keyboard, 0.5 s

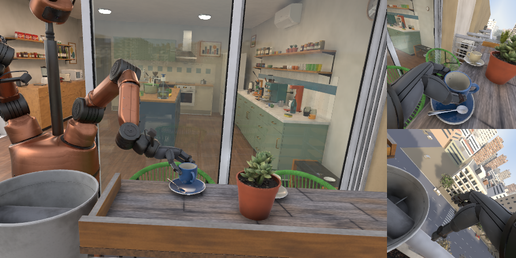R -542 190 648, 0 100 0, 1 0 -100, 81, tips 13 -10 103, 18 89 104, 3 90 105, -11 90 102. L -6 335 776, 64 56 -52, -63 0 -78, 53, tips 13 -7 104, 17 -74 105, 3 -73 105, -11 -69 102. Camera 408, 1 25 97, 100 -5 0

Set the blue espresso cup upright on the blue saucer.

L> f19 w2 i1 j1 x15
